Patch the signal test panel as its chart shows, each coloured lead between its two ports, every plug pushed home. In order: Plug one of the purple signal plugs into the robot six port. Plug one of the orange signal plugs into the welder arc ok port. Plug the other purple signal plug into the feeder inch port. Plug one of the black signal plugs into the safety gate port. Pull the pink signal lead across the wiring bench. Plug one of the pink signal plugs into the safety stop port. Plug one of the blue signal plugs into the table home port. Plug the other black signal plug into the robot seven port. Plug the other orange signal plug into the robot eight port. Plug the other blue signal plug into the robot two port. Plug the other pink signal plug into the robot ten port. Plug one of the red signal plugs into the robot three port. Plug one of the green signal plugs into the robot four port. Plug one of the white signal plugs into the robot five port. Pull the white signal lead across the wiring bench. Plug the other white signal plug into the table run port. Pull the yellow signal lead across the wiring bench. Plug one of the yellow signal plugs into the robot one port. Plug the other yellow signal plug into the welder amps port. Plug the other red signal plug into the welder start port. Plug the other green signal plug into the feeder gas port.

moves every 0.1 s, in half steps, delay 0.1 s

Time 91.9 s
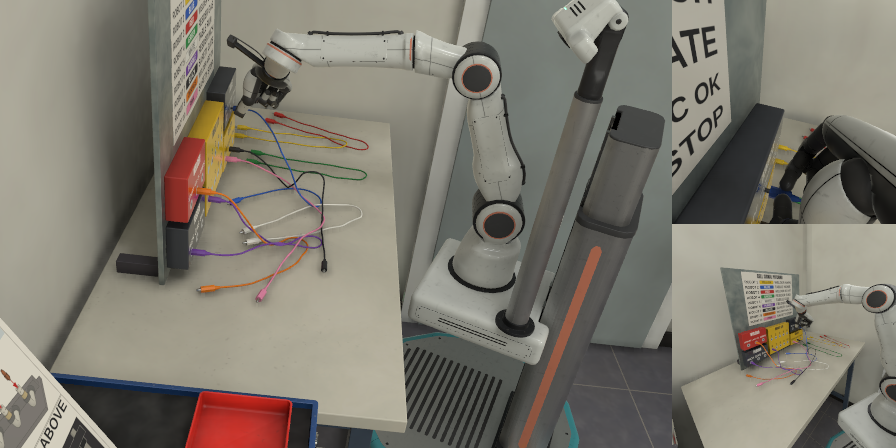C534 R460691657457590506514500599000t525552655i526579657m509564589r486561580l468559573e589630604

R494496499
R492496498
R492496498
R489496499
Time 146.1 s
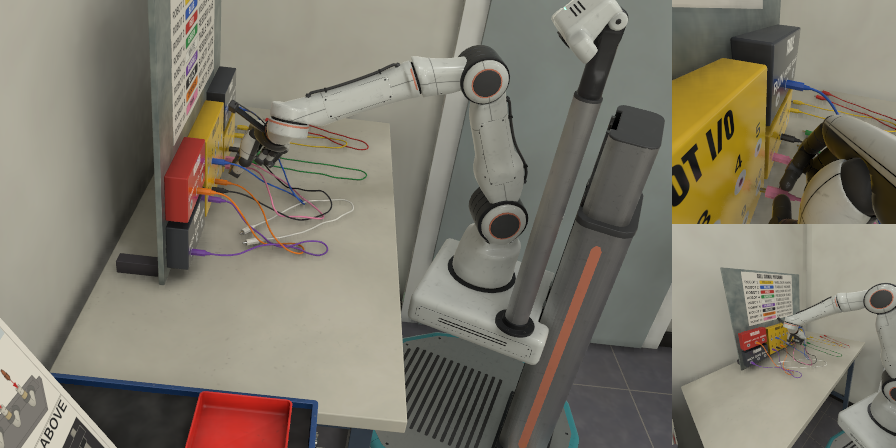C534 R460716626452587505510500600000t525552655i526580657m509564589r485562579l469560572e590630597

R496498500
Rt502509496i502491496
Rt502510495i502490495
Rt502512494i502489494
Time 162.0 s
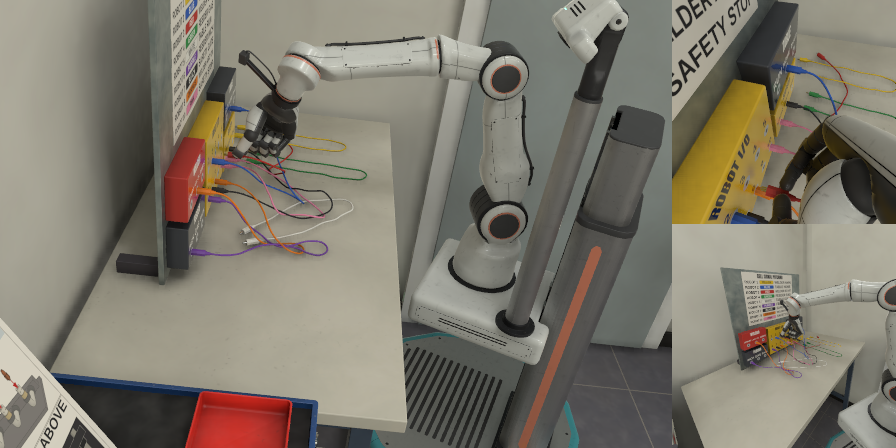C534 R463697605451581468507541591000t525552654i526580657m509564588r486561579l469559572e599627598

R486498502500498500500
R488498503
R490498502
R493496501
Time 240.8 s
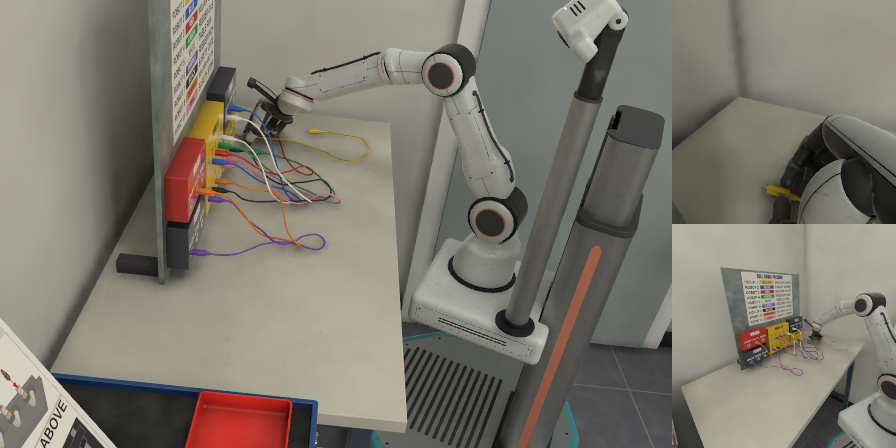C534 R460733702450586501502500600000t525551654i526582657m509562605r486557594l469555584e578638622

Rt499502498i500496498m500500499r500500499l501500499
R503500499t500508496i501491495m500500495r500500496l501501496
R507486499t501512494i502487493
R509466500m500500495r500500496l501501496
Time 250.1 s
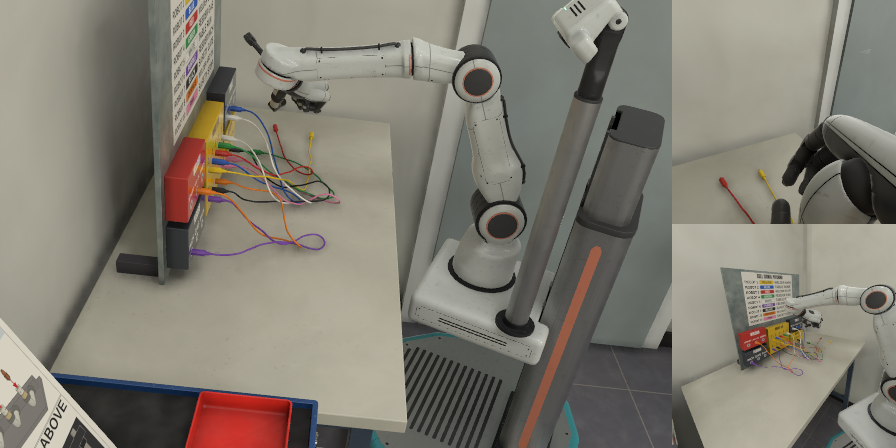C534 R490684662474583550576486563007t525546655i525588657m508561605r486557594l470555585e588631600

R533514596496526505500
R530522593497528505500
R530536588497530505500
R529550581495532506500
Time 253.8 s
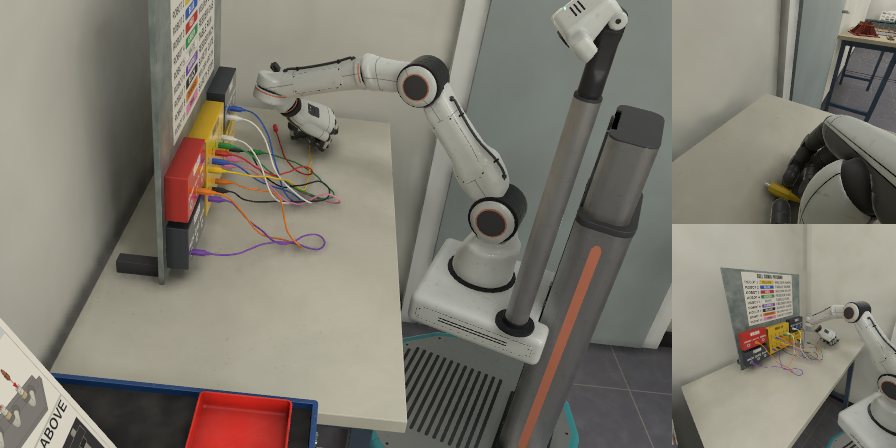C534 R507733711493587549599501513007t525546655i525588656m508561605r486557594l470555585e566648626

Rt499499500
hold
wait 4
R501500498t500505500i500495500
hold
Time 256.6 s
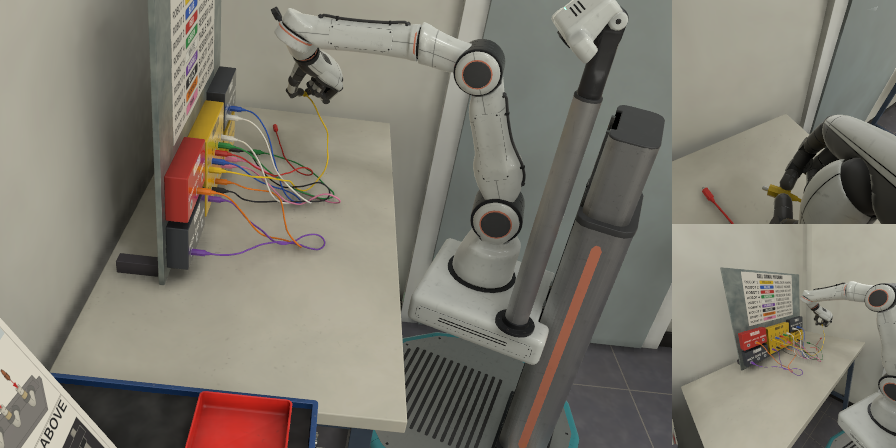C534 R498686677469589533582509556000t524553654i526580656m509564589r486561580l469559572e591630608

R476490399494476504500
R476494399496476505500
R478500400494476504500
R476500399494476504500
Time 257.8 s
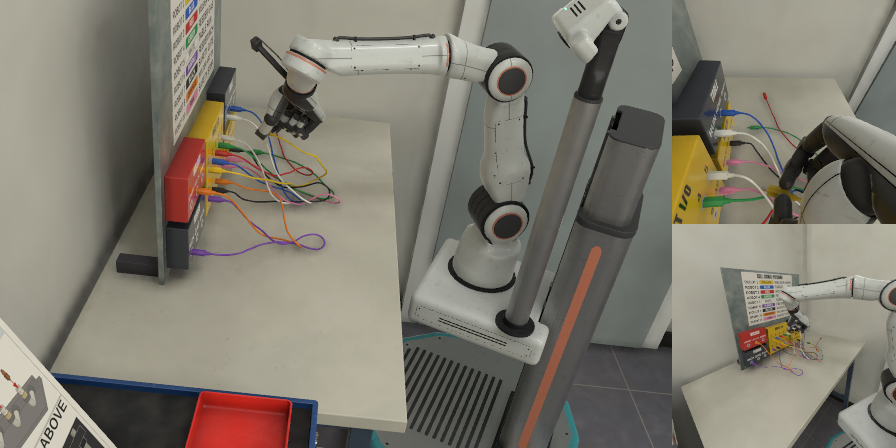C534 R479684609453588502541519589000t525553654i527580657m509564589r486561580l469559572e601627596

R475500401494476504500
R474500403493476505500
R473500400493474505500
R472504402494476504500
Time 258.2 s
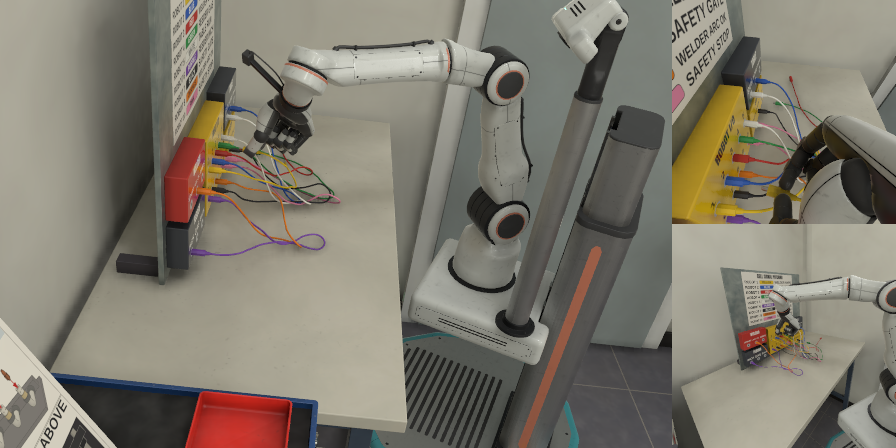C534 R473685586452587491524524594000t525553654i527580657m509564589r486561580l469559572e598628592

R469512414494478504500
R465524431494482504500
R467532462496490503500
R475532488496496503500
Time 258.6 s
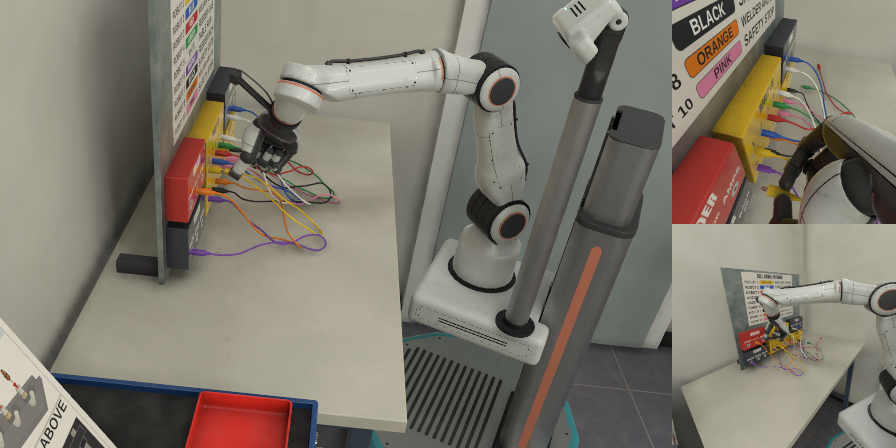C534 R466689568453586482511526596000t525553654i527580657m509564589r486561580l469559572e592630588

R487518500
hold
R501498503
Rt503510496i501490495
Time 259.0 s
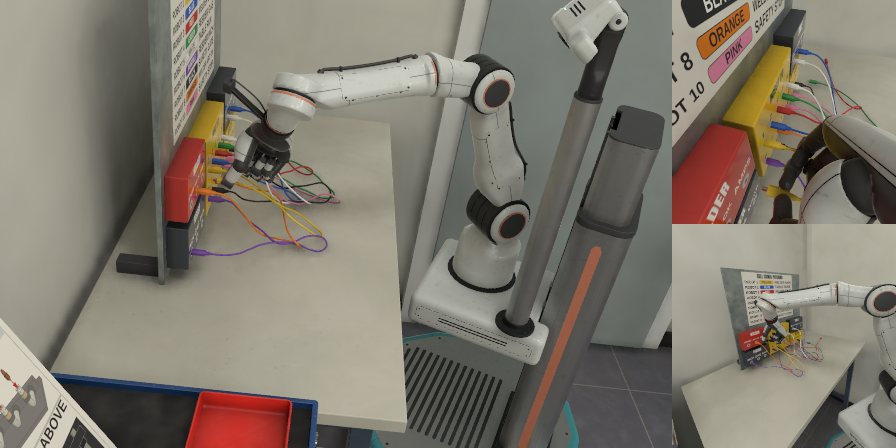C534 R463692567452586480509527596000t525553654i527580657m509564589r486561580l469559572e590631587

Rt503506498i500494497m500500499r499501499
hold
R503498504t502506497
hold
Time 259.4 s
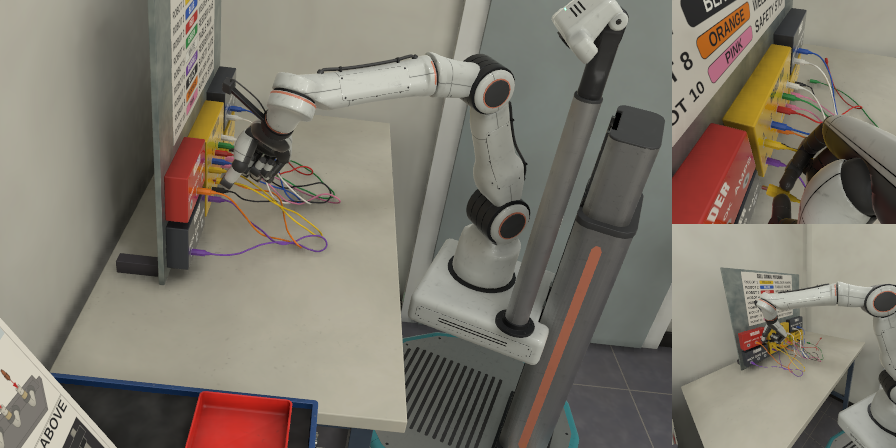C534 R463692567452586480509527596000t526552655i526580657m509564588r485562579l469559572e590631587

hold
hold
R493494505500492500500
R485492508500486500500
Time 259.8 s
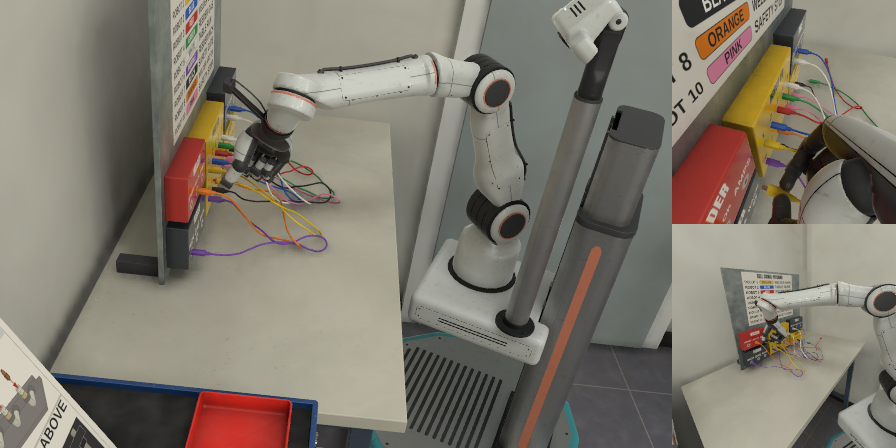C534 R463692567452586480509527596000t526552654i526580657m509564588r485562579l469559572e590631587

R483492507500488500500t501507497m500500501
R485496504499492502500
R486498502
R488498503500500500500
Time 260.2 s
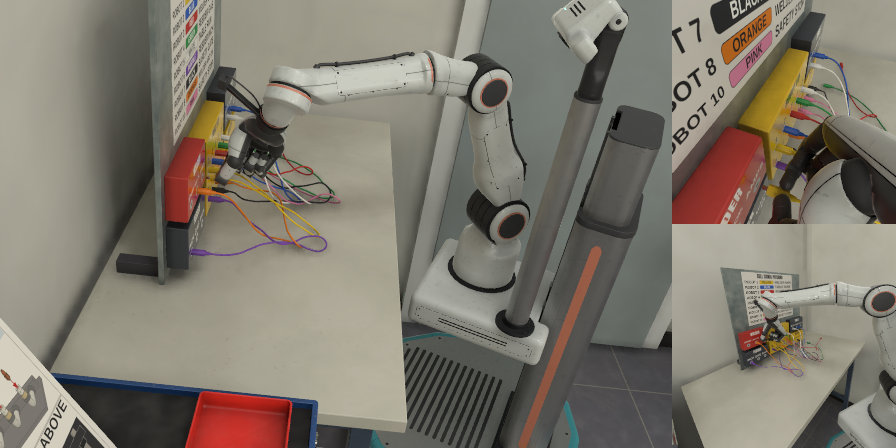C534 R459691568454585476501528596000t525552654i526580657m509564589r485562579l469559572e589631588

R490498502
R493498501
R496498503
Rt502508496i501492495
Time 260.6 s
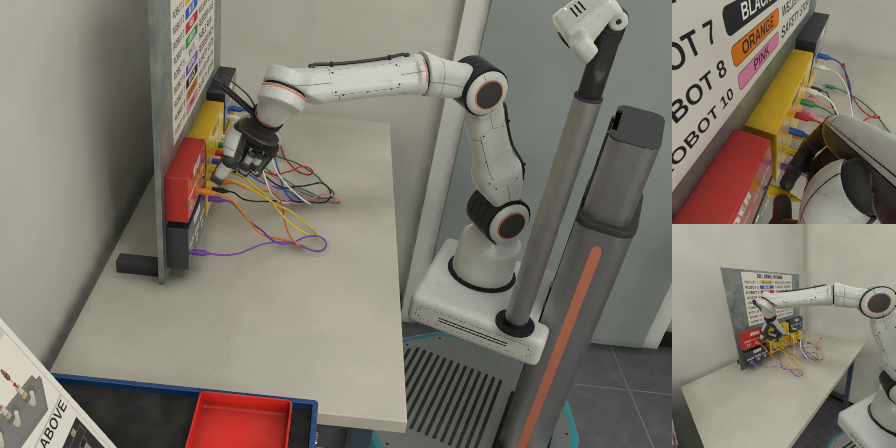C534 R457691568454586476501527596000t525552654i526580657m509564589r485562579l469559572e587632587

Rt503510496i502490495
Rt503511495i502489494
Rt503515493i503486492r500499500
Rt504521489i504480488
Rt504522489i504479487
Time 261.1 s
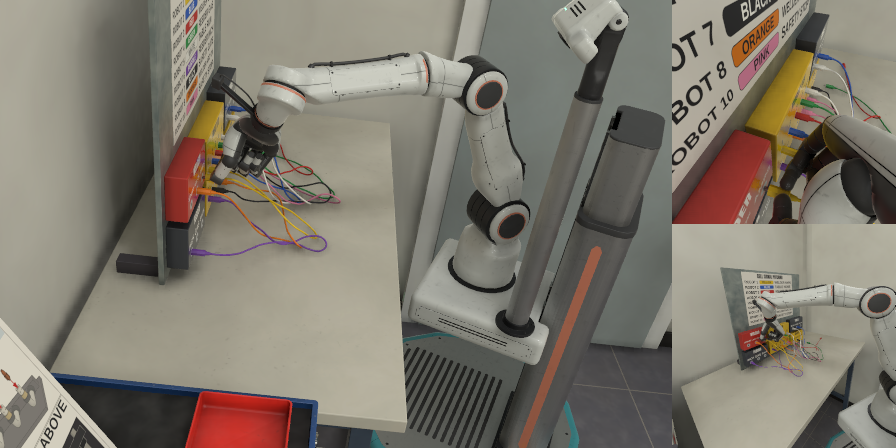C534 R456691568454586476501527596000t525552654i526580656m509564589r485561579l469559572e587632587

R496498498i504478487
R495498497t504522488i504478486r500501500
R493498496
R492500498
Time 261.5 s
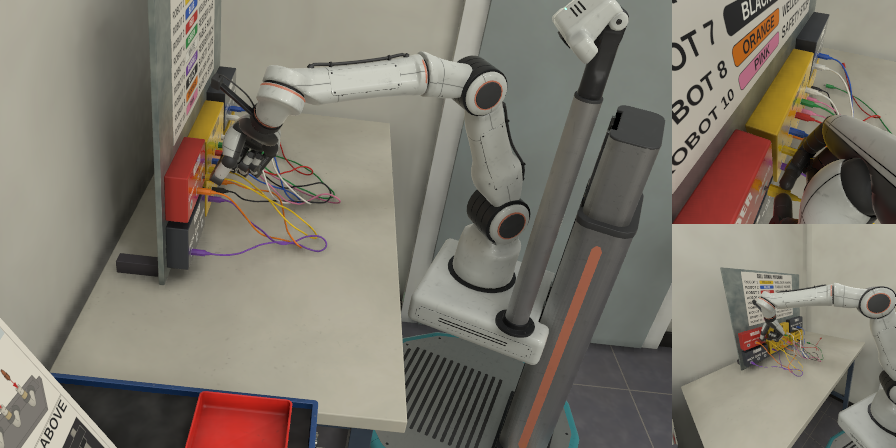C534 R456691568454586476501528596000t525553654i526580657m509564589r486561579l469559572e586632587

R490498497
R487498498
R486498497
R486498497
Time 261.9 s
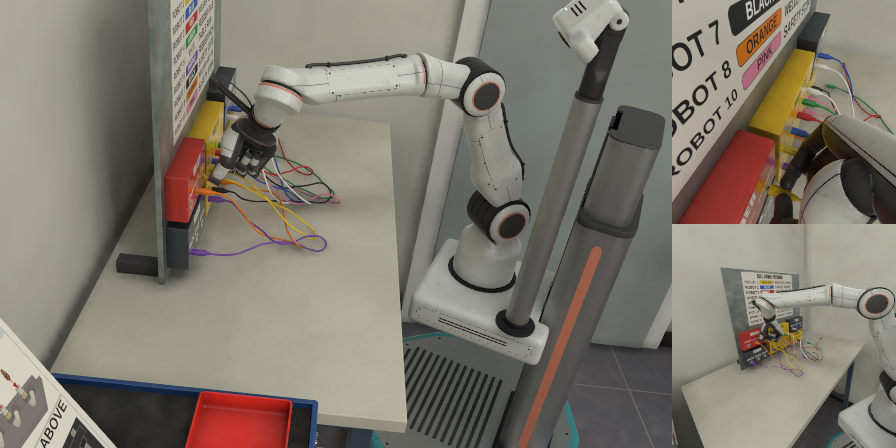C534 R455692568454586476502528596000t524553654i526580657m509564589r486561580l469559572e585633586

R487496498
R485496499t504521488
R483496498
hold
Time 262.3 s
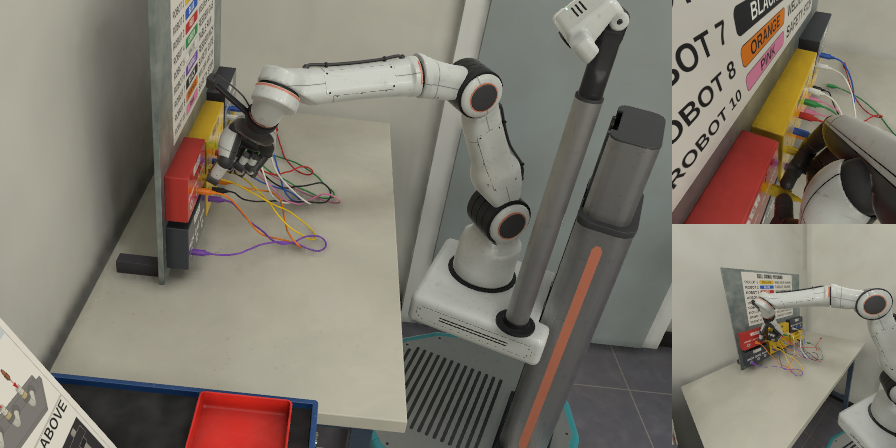C534 R454692568454586476502528596000t524554654i526580657m509564589r486561580l469559572e584633586

R499500502500500500500
R500498500500498500500
hold
hold
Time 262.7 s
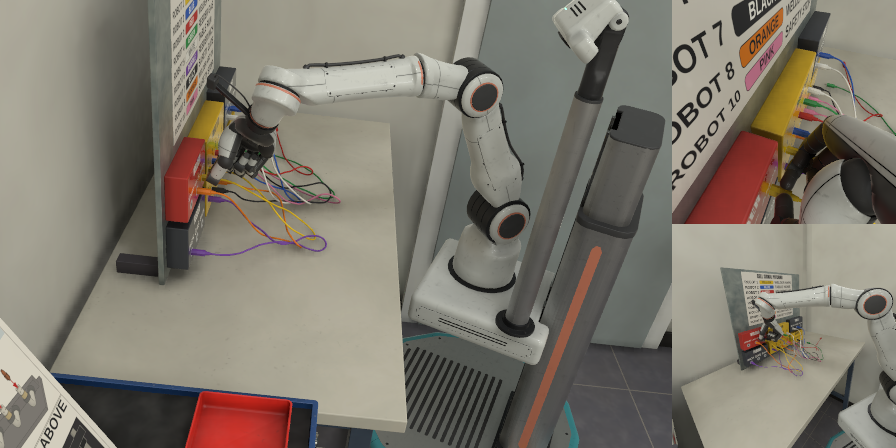C534 R454692568454585476502528596000t523554654i526580657m509564589r486561580l469559572e584633586

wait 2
R499496497502498501500t503517491i504481489
R501496498t501507497i501492497
R503496499t500499500i500500501
Ri500501500
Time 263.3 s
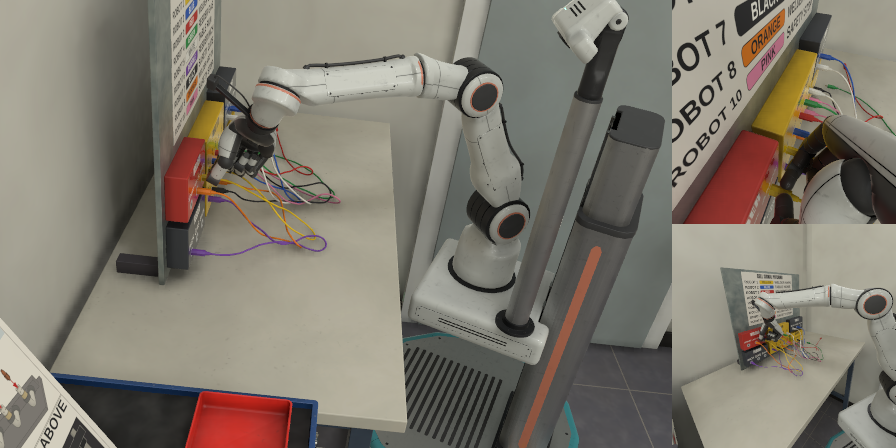C534 R454692568454586477502527596000t523554654i526581657m509564589r486561580l469559572e584633586

R503498499t500498500i500501499
R504498500t500497500i500502499
R519488503t500494500i499505499m500499502r500499501l500499501
R535478510t501491500i499510499m500499507r500497504l501498505
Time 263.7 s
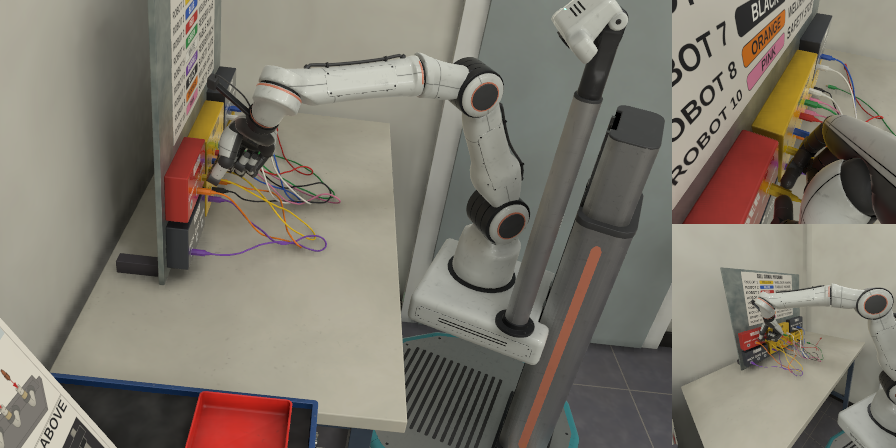C534 R454691567454586476501527596002t523551654i525584657m509564589r486561580l469559572e585633586

R547470532500504500500i499507500m500497510r500498504l500498504
R546472556503506499500t501496501m500498510r500498509l501498507
R533482578503510499500m500500508l501499505
R521492597505514498500i500499500m500501505r500500505l501500504
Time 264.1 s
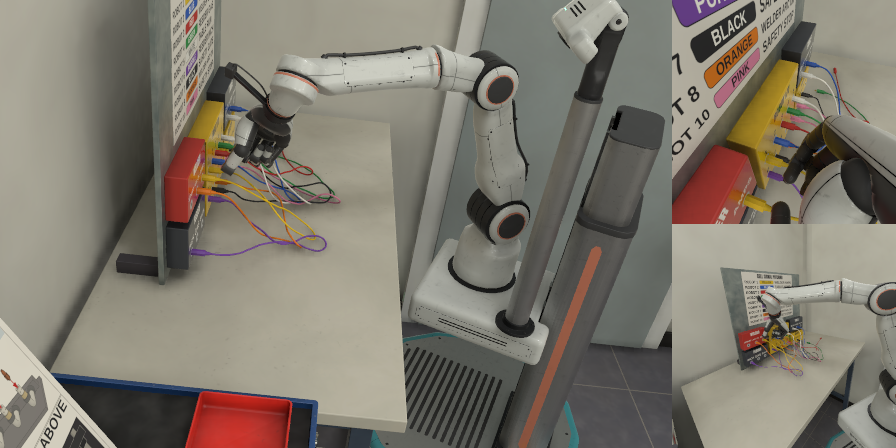C534 R463686574453586478503526596013t524542654i524592657m509561600r486558586l469557578e593629590

R515496601505514498500r500500503l501500502
R513496600505514498500m500500502r500500503l500500502
R514496603506514496500l500500502
R515498605508514497500r500499502l500500502
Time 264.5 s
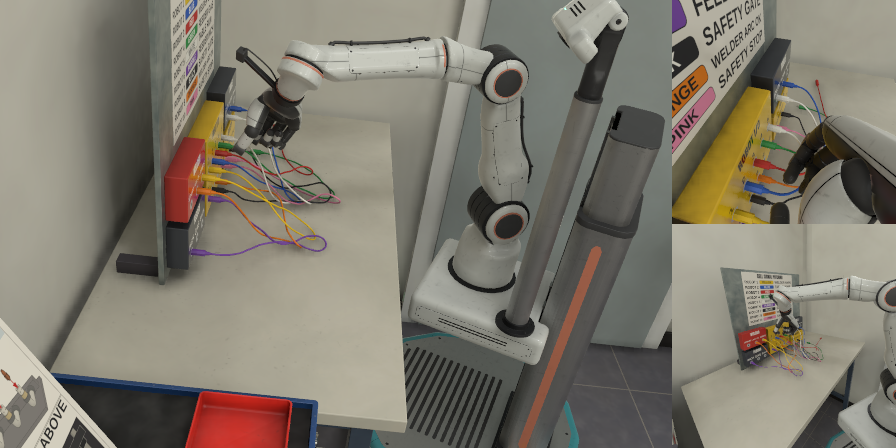C534 R467685595452586485513524596013t525542655i524592657m509562605r486558592l470556582e599627595

R516496604507516499500
R518496600507516499500l501499501
R517496602507514499500
R517496602505514498500
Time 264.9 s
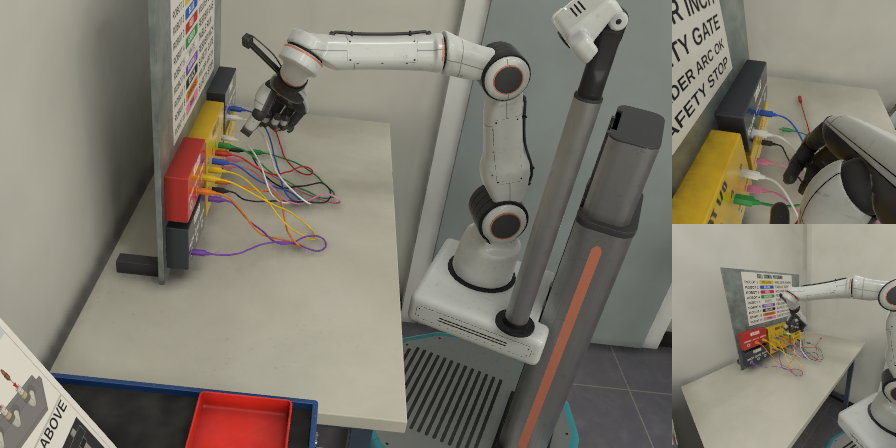C534 R470685618452587494523520595013t525542655i524592657m509561605r486557594l469556584e600627598

R517496602505516498500
R515496601507516499500
R516496604507514499500
R517498602507514499500
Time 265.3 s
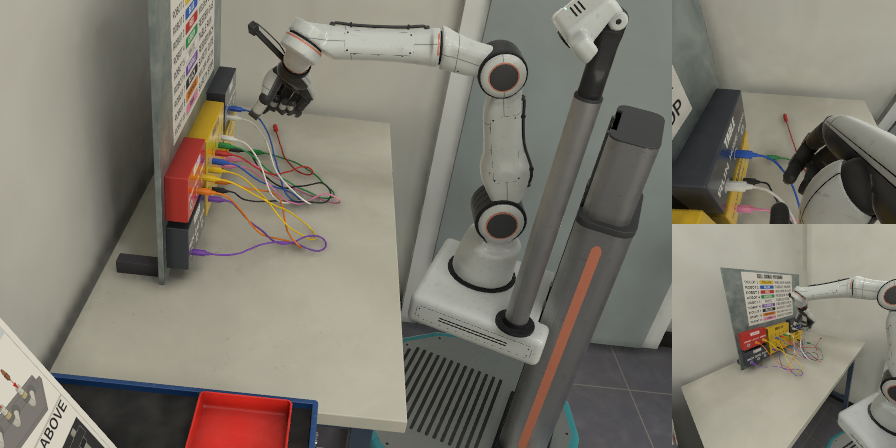C534 R474684641452588501533516593013t525542655i524592657m509562605r486557594l470555585e600627601

R516498604507516499500
R515496601507516499500
R516498599507514499500
R516504599507514499500
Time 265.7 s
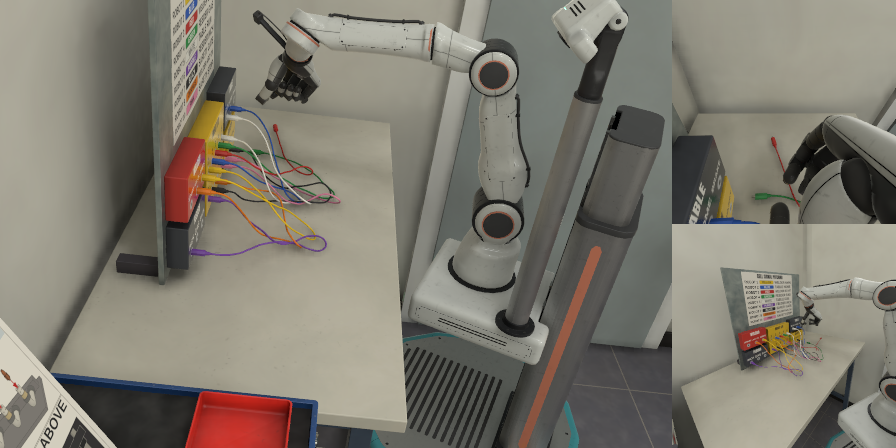C534 R477684664454588510543513589013t525542655i524592657m509562605r486557594l470555585e597628604

R516512599507516499500
R516522599509518500500
R515534592509518500500
R513548587510518498500
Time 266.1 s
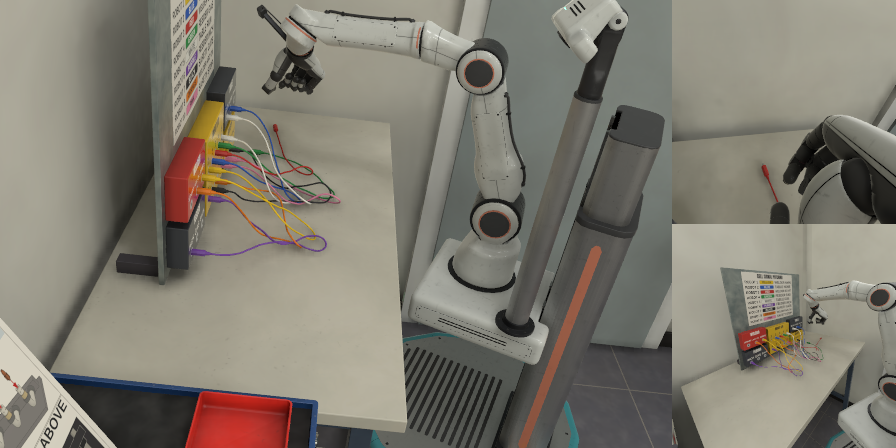C534 R481687686456588518553508585013t525542655i524592657m509562605r486557594l470555585e592630609

R511564572509518500500
R509578560507518499500
R507588550507516499500
R505590545507516499500
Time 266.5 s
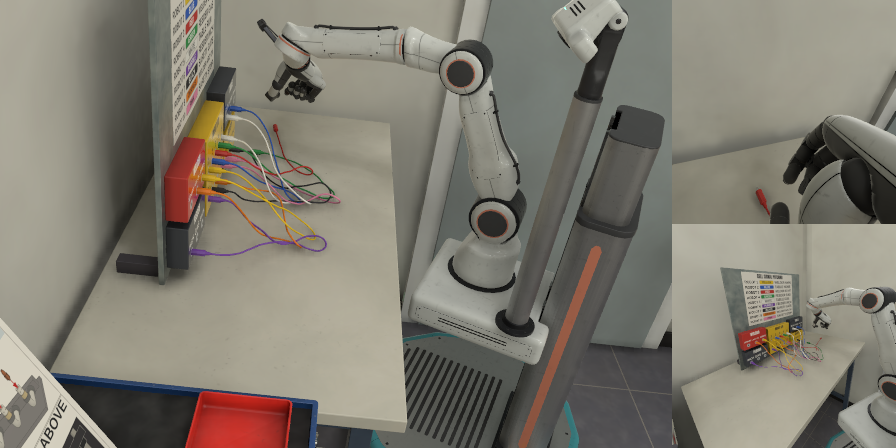C534 R483700703461588528563504577013t525542655i524592657m509562605r486557594l470555585e585633615

R501584538507512499500
R497574530504508500500
R492558521
R491542513502502501500
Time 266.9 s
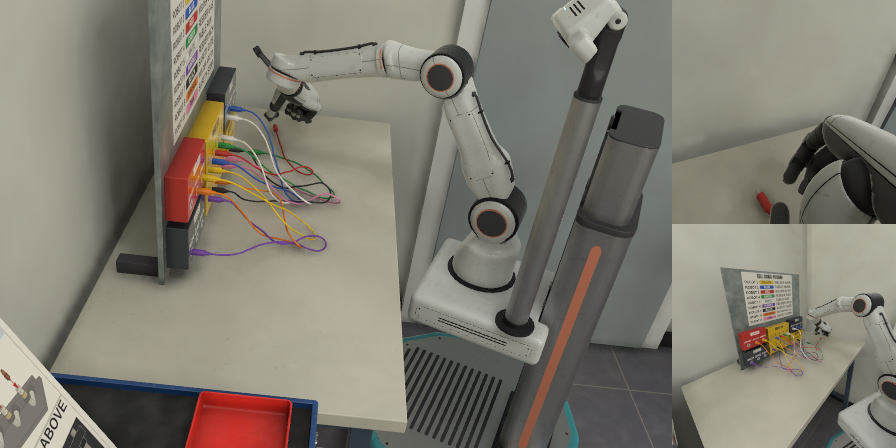C534 R483719713464587535570500571013t525542655i524592657m509562605r486557594l470555585e576639620

R495522506
hold
hold
hold
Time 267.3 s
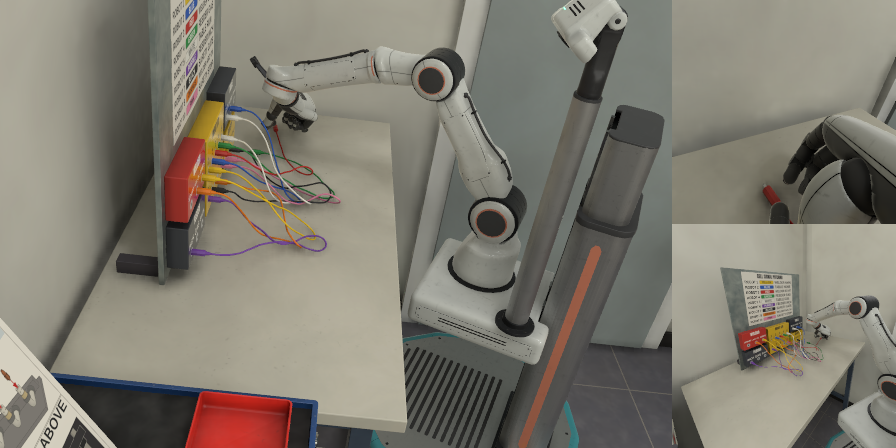C534 R482725715464586536571500571013t525542655i524592657m509562605r486557594l470555585e573641622

hold
R501498498
R502498496
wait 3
R502500501
R498502504500502500500
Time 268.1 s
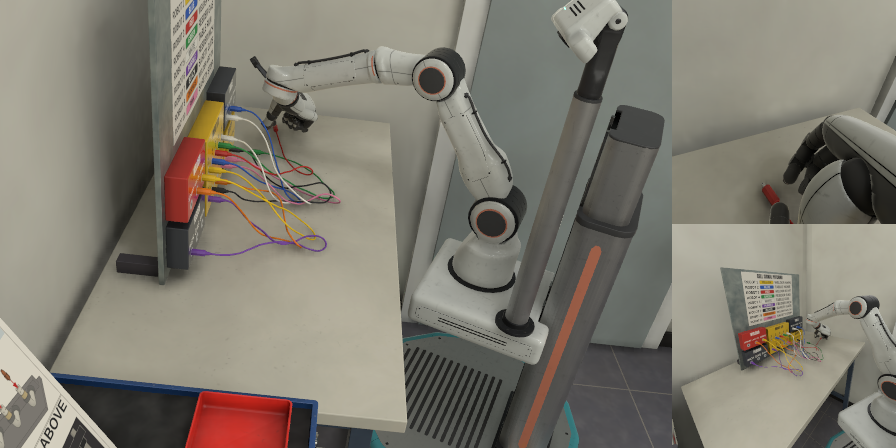C534 R482725714464586536571500571013t525542655i524592657m509562605r486557594l470555585e573641622

R496506507500504500500
R498506508498504499500
R499506506498504499500
R499504506500504500500
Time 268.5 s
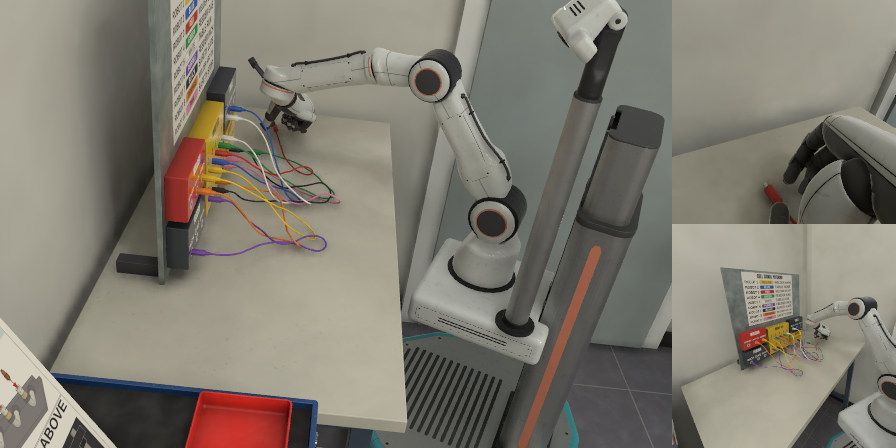C534 R481727716465587536572500569013t525542655i524592657m509562605r486557594l470555585e571643623

R499506506500504500500
R496506507500504500500
R496506507
R499508506500502500500
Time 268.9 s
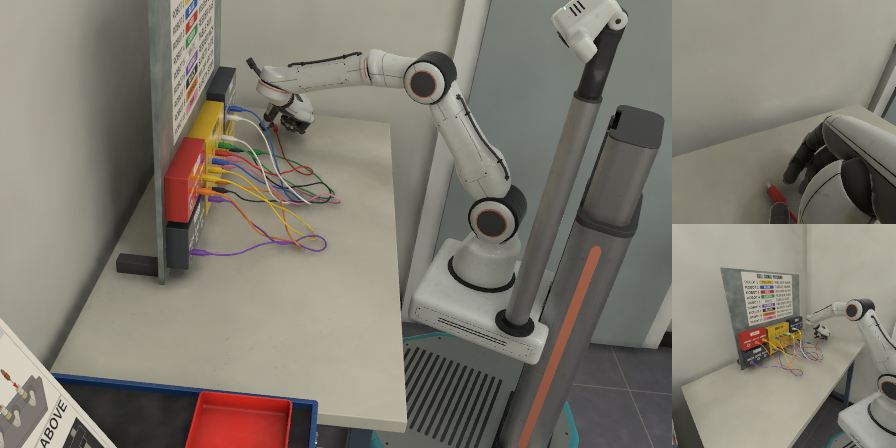C534 R481728717467587537574500567013t525542655i524592657m509562605r486557594l470555585e569645624

R500508504
R498506504500502500500
R498506504
R501508503
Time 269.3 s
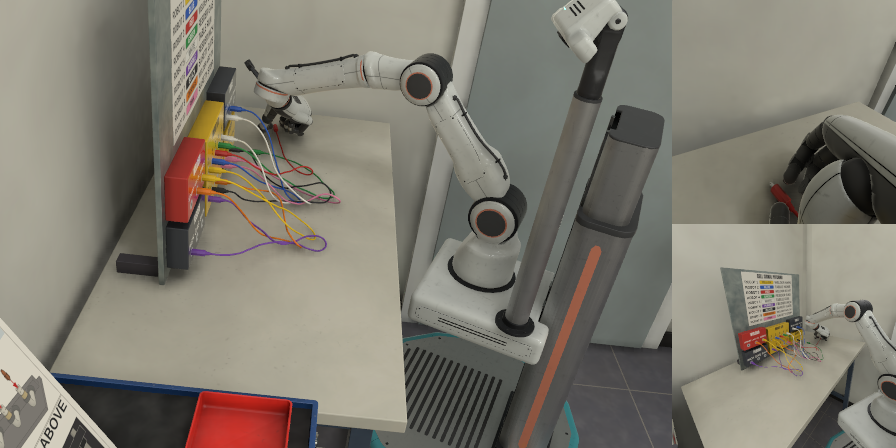C534 R480730718467587537575500566013t525542655i524592657m509562605r486557594l470555585e567647625

R502508501
R502506501
R500506500
R500506500
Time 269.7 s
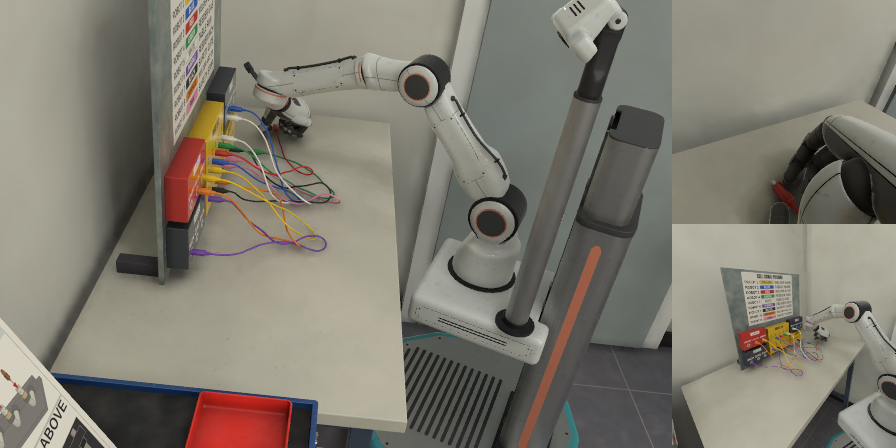C534 R480732719468587537575500566013t525542655i524592657m509561605r486557594l470555585e566647626

R501504498
R503506499
R502498501
hold
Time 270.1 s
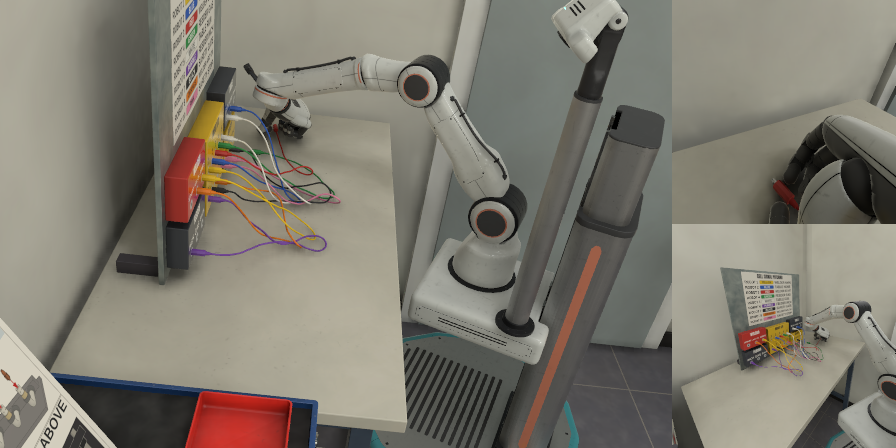C534 R480733719467587537575500566013t525542655i525591656m509562605r486557594l470555585e566648626

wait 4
R503500499t499504500i500496500
Rt500505500i501495500
R503502499i501495500
Rt500503500i501495500
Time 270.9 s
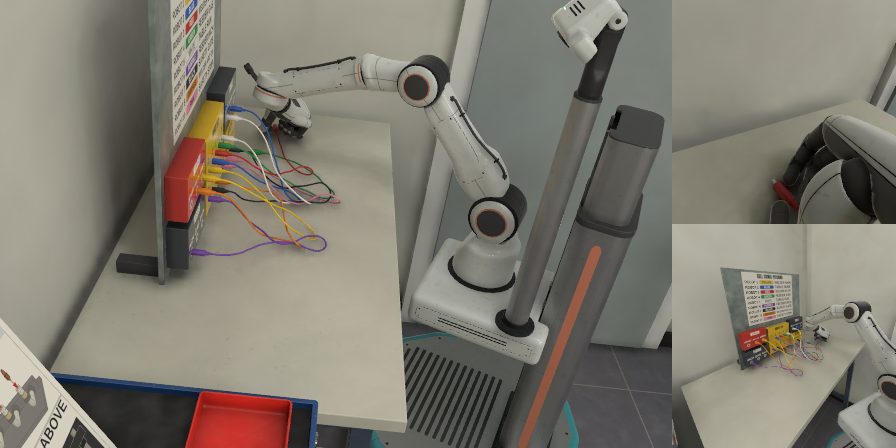C534 R480733719467587537575500566008t525545655i525588656m509561605r486557594l470555585e566648626

Ri500495500
R502502501t499502500i500495500
Rt499503500i500495500
Rt499501499i500498499m500500499r500500499
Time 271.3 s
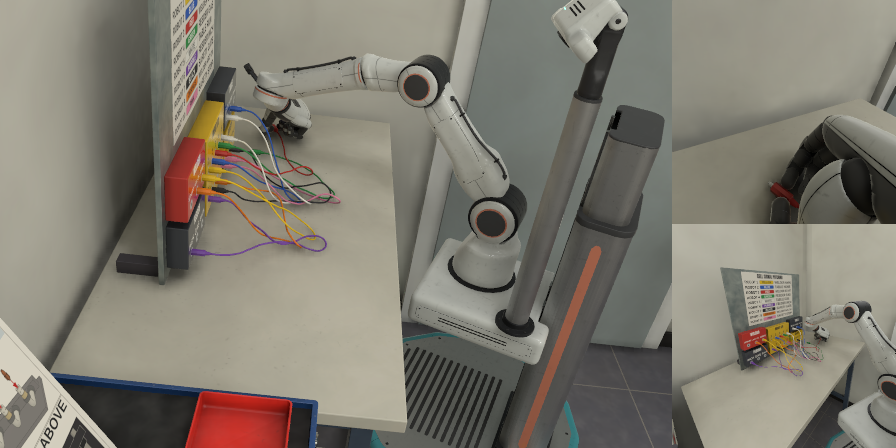C534 R480733719467587537575500566003t525548655i526582657m509562605r486557594l470555585e566647626

Rt500507497i501494496m500500496r500501496l500501497
Rt501512494i502489493m500499495r500500496l501500496
Rt501512495i502489494m500500495r500500496l501501496
R501498498t501512495i502488494m500500495r500500496l501501496
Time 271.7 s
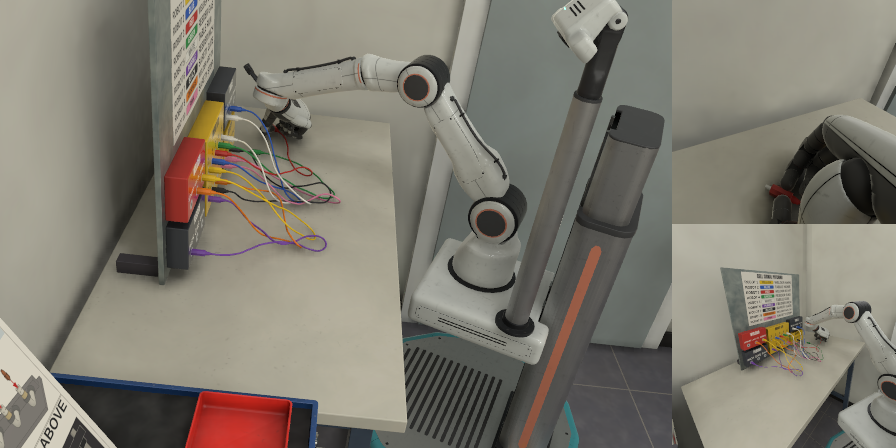C534 R480733719467587537575500566000t525551653i526580655m509561602r486557591l470556582e566648626

R504484497t502510497i502489496m500500495r500500496
R505466494t502509497i502490496m500500496r500501496l500501497
R507444486502498501500t502505499i501495498m500500496r500501496l500501497
R505430476503496499500t501504499i500496498m500500496r500501496l500501497
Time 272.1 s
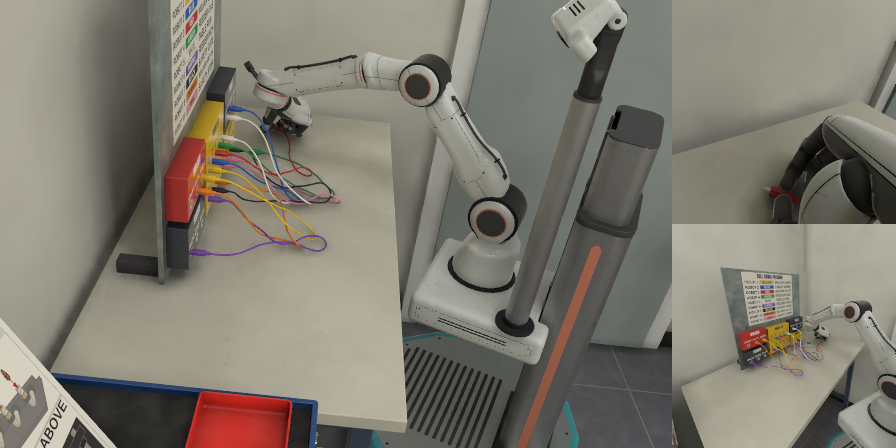C534 R480730718467587537575500566000t524551653i526579656m509561595r486557586l470557577e567646625

R503418466503492499500t501505498i500495497m500501496r499501496l500501497
R501410458504490497500t501507497i501493496l500501497
R499406453504488497500t502508496i502492495m500502498r499502498l500501498
R499410448504488497500t502510496i502491495
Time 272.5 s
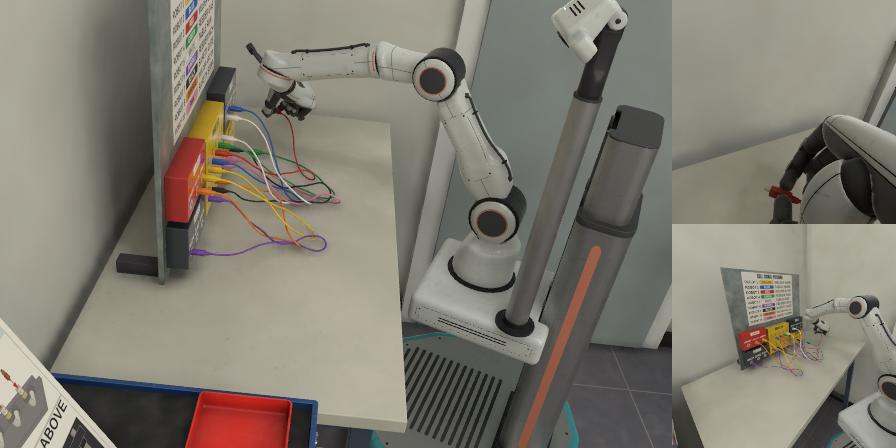C534 R481712711466586538572498570000t524551654i526579656m510562591r486558581l469559573e574640619

R498414441504488497500t502511496i502489494r500502499
R497422434504488497500t502512495i502488493r500502499
R496436422504488497500
R495448415504486497500t503514495i503486493
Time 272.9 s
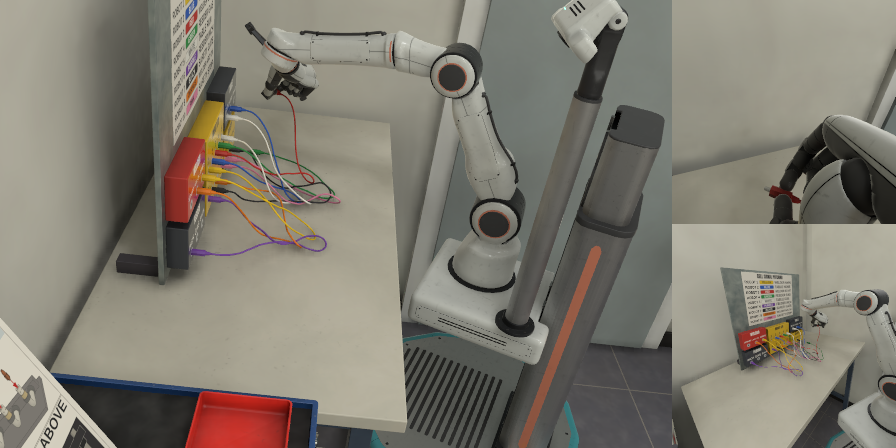C534 R480694698464586537565494576000t524551653i526579656m510564589r486560580l469559572e582634612

R495460406504486497500
R496474403504488497500
R494484399504488497500
R494492399504488497500
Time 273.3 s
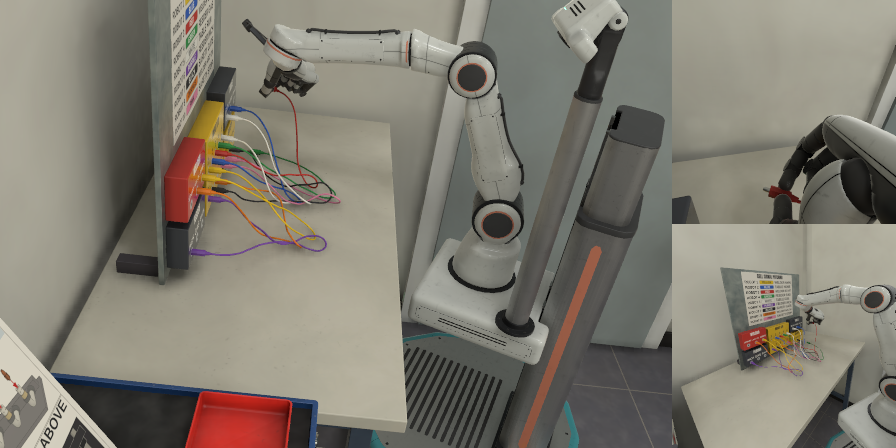C534 R478685677462585536557490582000t524552654i527579657m510564589r486561579l469559572e588631605

R494498395503488499500
R495500397501490498500
R495500395502490496500
R494500395502488496500
